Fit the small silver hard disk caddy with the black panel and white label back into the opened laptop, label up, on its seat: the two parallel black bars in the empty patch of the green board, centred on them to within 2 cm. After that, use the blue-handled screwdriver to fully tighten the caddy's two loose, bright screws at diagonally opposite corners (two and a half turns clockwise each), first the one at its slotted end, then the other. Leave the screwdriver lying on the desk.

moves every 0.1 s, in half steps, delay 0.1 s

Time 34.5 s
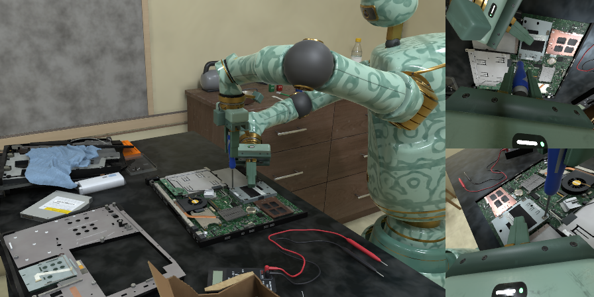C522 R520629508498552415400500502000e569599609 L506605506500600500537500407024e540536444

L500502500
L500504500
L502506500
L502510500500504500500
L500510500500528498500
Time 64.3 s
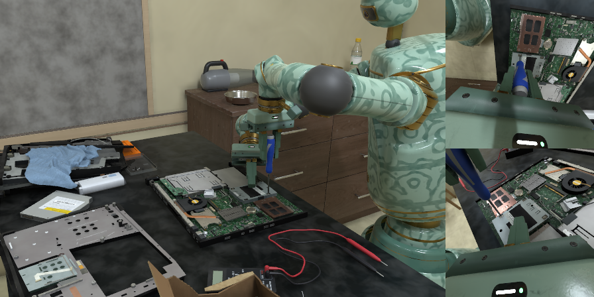C522 R521629508498552415400499502000e569599609 L530606501500600500407500463024e546545431

L504508499500546500500
L506508499502590500500e498518498
L506508499502612500500e499520496
L506508499500612498500
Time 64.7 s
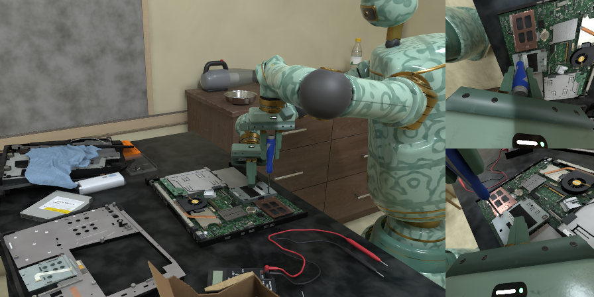C522 R521629508498552415400499502000e569599609 L531606501499600500400499503024e546546431

L505508497500614498500
L505508497500612498500
L503508494502612500500
L503508494502614500500
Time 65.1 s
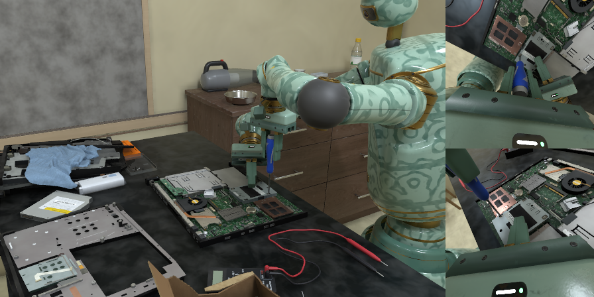C522 R521629508498552415400499502000e569599609 L532606501500600500433500574024e545550430

L501508494502614498500
L501508494500612500500
L501508494500614500500
L499508494502614500500
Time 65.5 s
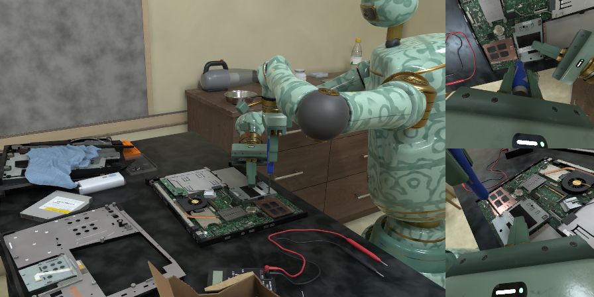C522 R521629508498552415400500502000e569599609 L532606500499600500508500600024e545555429

L497508493502614498500
L497508495500614500500e500520498
L496508497500612500500e498518502
L496508497500612500500
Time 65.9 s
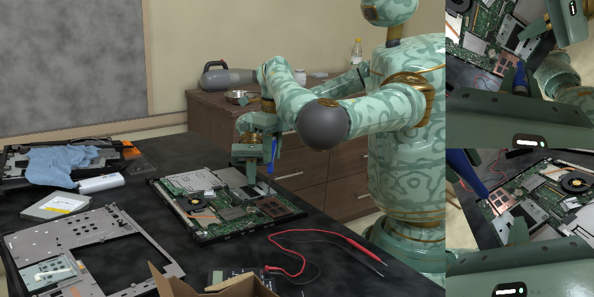C522 R521629508498552415400499502000e569599609 L532606499500600500578500563024e545560429

L496508497502614500500
L496506497502604500500
L498498498
L500490500500502498500
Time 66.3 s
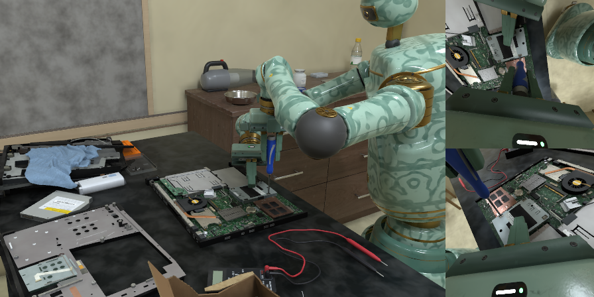C522 R521629508498552415400499502000e568599609 L531606499499600500600501494024e545564429

L502490500500444498500
L504494501498404500500
L504498501498382500500
L504500503498378500500
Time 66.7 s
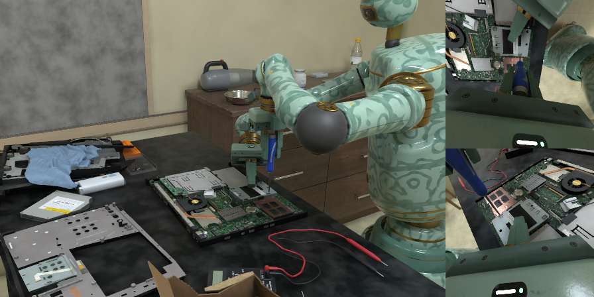C522 R520629508498552415400500502000e568599609 L531604499500600500592500539024e545561429

L503500505500380500500
L503500505500380500500
L503498505498378500500
L501498504498378500500
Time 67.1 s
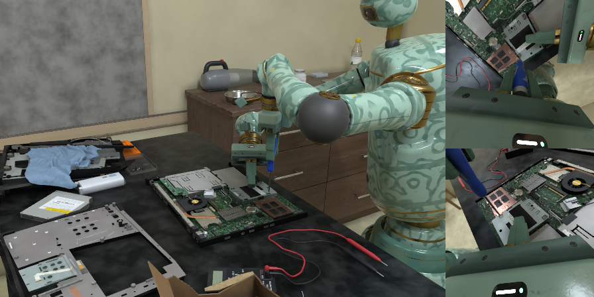C522 R520629508498552415400500502000e568599609 L532604499500600500529500596024e546557429

L499500506498378500500
L499500506500378500500e501472506
L497500504500380500500
L497498504498380500500
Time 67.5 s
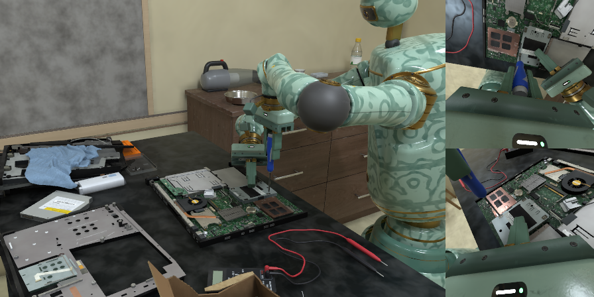C522 R520629508498552415400500502000e569599609 L532604501500600500444500583024e545551430

L495500503498380498500
L494500501498378500500
L494500499500378500500
Re498500498 L496498499500378500500e508470503
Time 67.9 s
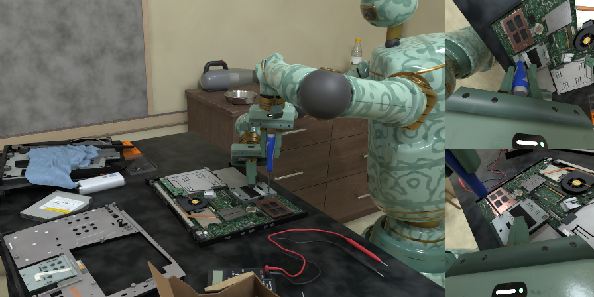C522 R520629508498552415400500502000e569599609 L531604501500600500401500511024e546546431

L496498499500378500500
L494498499498378500500
L496500497498380498500
L497500495498380500500
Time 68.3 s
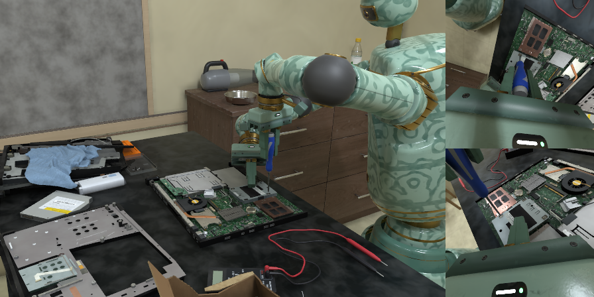C522 R521629508498552415400500502000e569599609 L530604501500600500429500430024e547540431

L499500496500378500500
L499500496500386500500
L501500496500426500500
hold
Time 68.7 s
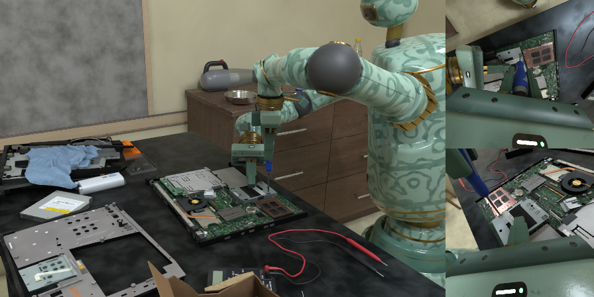C522 R521629508498552415400500502000e569599609 L530604500500600500503500400024e549535432

hold
hold
L500502500
L502504498
L502504498
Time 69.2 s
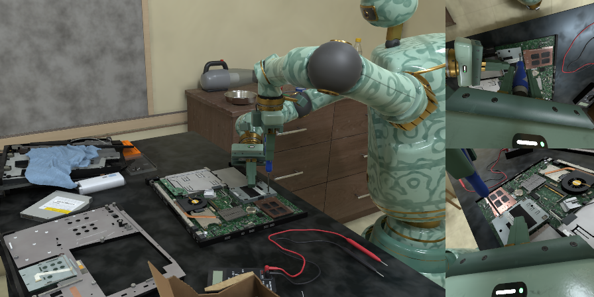C522 R521629508498552415400500502000e569599609 L530605500500600500507500400024e549535432

L500502500
hold
hold
hold
